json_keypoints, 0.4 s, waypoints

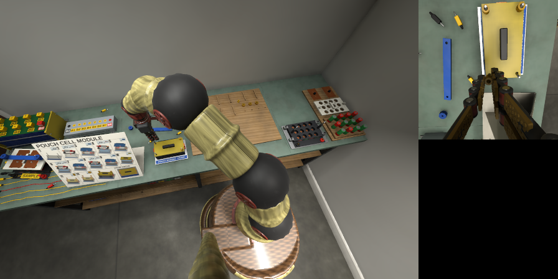R 482 456 151, 0 -1 -100, -99 -11 0, 12. Camera 39 193 942, 45 -5 -89, -9 -100 1
{"arm": {"points": [481.5, 456.6, 271.1, 497.5, 457.3, 151.1, 466.0, 453.9, 151.1]}}

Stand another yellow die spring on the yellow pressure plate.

{"arm": {"points": [478.8, 471.2, 243.1, 493.1, 472.8, 123.1, 464.9, 469.8, 123.1]}}
